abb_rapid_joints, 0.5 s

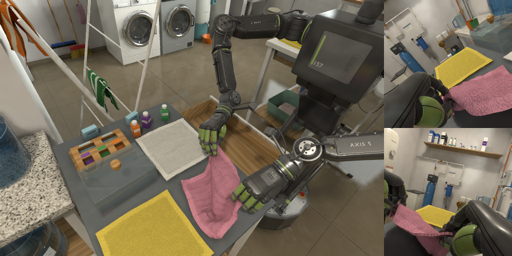R joints 90 32 -126 95 152 42 -24, 616 -58 945, 48 51 -71, 82 1 57, 0, tips 15 39 124, 22 50 126, 5 48 126, -12 46 122, -28 49 109. L joints 94 28 -118 83 35 -36 93, 659 106 932, 26 -15 -95, -96 7 -27, 0, tips 24 -54 117, 20 -68 125, 5 -38 120, -13 -50 121, -28 -51 109. Torso joints 449. Base. Camera 982 231 1495, -48 -53 -70, -78 62 6
T_ROB_R: MoveAbsJ [89.8,32.3,-126.4,95.1,152.3,42.0,-23.8], vmax, fine, tool0;
T_ROB_R: g_MoveTo 0.0;
T_ROB_R: Set_thumb [15.3,38.9,124.4];
T_ROB_R: Set_index [22.3,50.1,125.7];
T_ROB_R: Set_middle [5.0,48.2,126.1];
T_ROB_R: Set_ring [-12.2,46.4,121.9];
T_ROB_R: Set_little [-27.8,48.9,109.3];
T_ROB_L: MoveAbsJ [93.6,28.2,-118.4,82.5,34.6,-35.6,93.2], vmax, fine, tool0;
T_ROB_L: g_MoveTo 0.0;
T_ROB_L: Set_thumb [24.4,-53.8,117.1];
T_ROB_L: Set_index [19.6,-67.9,124.6];
T_ROB_L: Set_middle [5.0,-38.5,120.4];
T_ROB_L: Set_ring [-13.0,-50.0,121.4];
T_ROB_L: Set_little [-27.8,-51.4,109.5];
Set_torso [448.7];
Set_base [0.0,0.0,0.0];

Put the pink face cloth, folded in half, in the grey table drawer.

T_ROB_R: MoveAbsJ [83.9,34.0,-124.6,99.5,150.2,48.2,-28.5], vmax, fine, tool0;
T_ROB_R: Set_thumb [20.2,76.4,104.4];
T_ROB_R: Set_index [18.0,28.0,114.5];
T_ROB_R: Set_middle [5.2,36.9,119.4];
T_ROB_R: Set_little [-27.8,49.4,109.3];
T_ROB_L: MoveAbsJ [94.2,27.5,-120.9,84.0,41.3,-36.5,90.3], vmax, fine, tool0;
T_ROB_L: Set_thumb [19.6,-67.2,108.8];
T_ROB_L: Set_index [20.3,-53.0,120.5];
T_ROB_L: Set_middle [4.9,-36.9,119.0];
Set_torso [447.6];
Set_base [-0.1,0.0,0.0];
